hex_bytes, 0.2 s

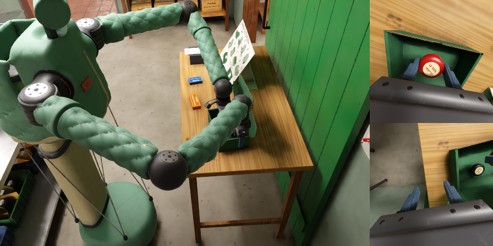R 169 1071 959, 0 100 0, -17 0 99, 60. L 115 1145 1168, 0 100 0, -17 0 99, 57. Base. Camera 1263, -5 70 71, 100 7 0

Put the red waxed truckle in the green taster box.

8038027FD80080080074080B8029A88017FF7F2809800800800
